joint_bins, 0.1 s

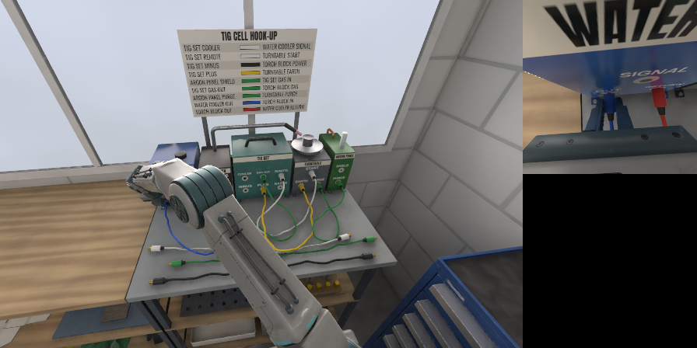R joints -35 53 4 65 -33 43 60, 694 385 57, 50 -3 -86, -5 -100 0, 17. Torso joints 478. Base. Head -11 37. Camera 7 134 654, 79 -15 -60, -18 -98 0

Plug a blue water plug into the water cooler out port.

129 129 128 126 128 129 127 0 128 128 128 128 128 128
